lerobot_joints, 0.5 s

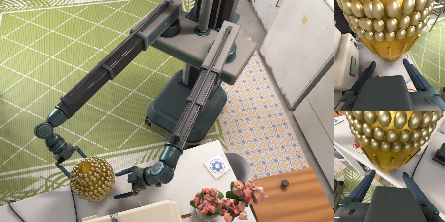R joints 2 214 236 50 -85 -86, 928 -25 58, 12 76 -64, 99 -15 1, 80. L joints 8 158 185 47 -70 -71, 892 127 58, 44 -63 -64, -81 -58 1, 80. Torso joints 520. Camera 1041 439 1170, -43 -26 -86, -54 84 2
{"right_j1.pos": 2.4, "right_j2.pos": 213.6, "right_j3.pos": 236.4, "right_j4.pos": 49.8, "right_j5.pos": -85.0, "right_j6.pos": -86.3, "right_grip.pos": 100, "left_j1.pos": 8.2, "left_j2.pos": 157.9, "left_j3.pos": 185.4, "left_j4.pos": 46.8, "left_j5.pos": -69.6, "left_j6.pos": -71.4, "left_grip.pos": 100, "t1.pos": 520.4}

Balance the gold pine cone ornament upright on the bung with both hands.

{"right_j1.pos": 1.7, "right_j2.pos": 212.0, "right_j3.pos": 234.7, "right_j4.pos": 49.8, "right_j5.pos": -84.5, "right_j6.pos": -85.9, "right_grip.pos": 100, "left_j1.pos": 7.3, "left_j2.pos": 158.8, "left_j3.pos": 186.3, "left_j4.pos": 46.6, "left_j5.pos": -68.9, "left_j6.pos": -70.8, "left_grip.pos": 100, "t1.pos": 520.4}
